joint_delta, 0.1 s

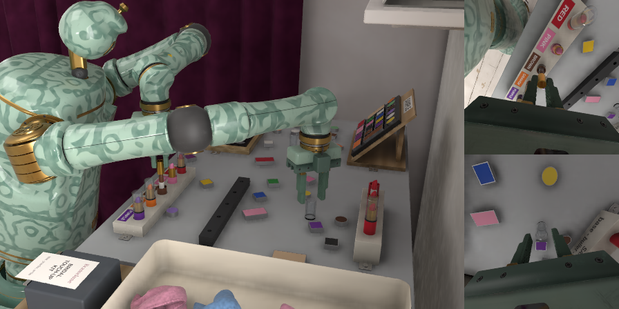R joints 123 11 -108 46 -104 107 -111, 708 -141 58, 1 0 -100, 94 35 0, 40. L joints 136 0 -88 111 145 -100 54, 357 -67 108, 2 0 -100, 100 7 2, 17. Torso joints 129. Base. Camera 533 -1159 590, -1 92 -39, 100 1 0

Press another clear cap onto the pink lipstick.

R490505502510498486512500 L491498493506485508502494 B500500500
